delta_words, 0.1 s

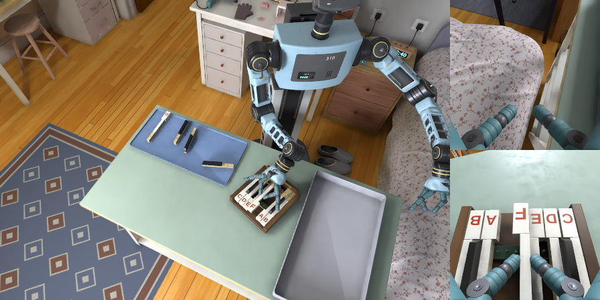R 148 1179 562, -53 68 -51, -69 1 72, 112, tips 19 -88 118, 19 88 118, -19 12 132, -19 -12 132. L 785 1129 472, -8 69 -71, -99 -1 11, 112, tips 19 88 119, 19 -88 119, -19 -17 132, -19 17 131. Base. Camera 1254, 0 83 55, 100 0 0

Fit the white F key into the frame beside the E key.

R down 2 tipaway 1 tipright 1t500500500i500500500m500486494r500515494 L right 0 tipaway 0t500501500i500500500m500500500r500500500
